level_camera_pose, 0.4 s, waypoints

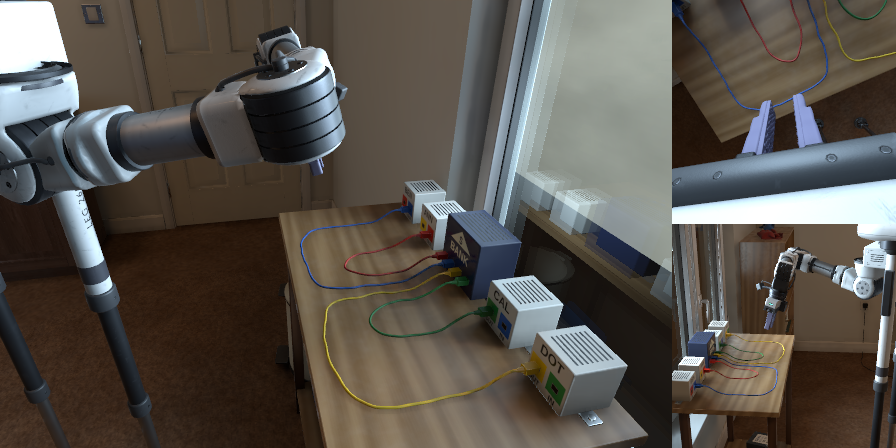R -38 306 812, 27 96 2, -2 3 -100, 22. Base. Camera 538, 0 47 88, 100 0 0
R491577453527596502498503400022 B500500500

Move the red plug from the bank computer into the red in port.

R525597446549587507511502401022
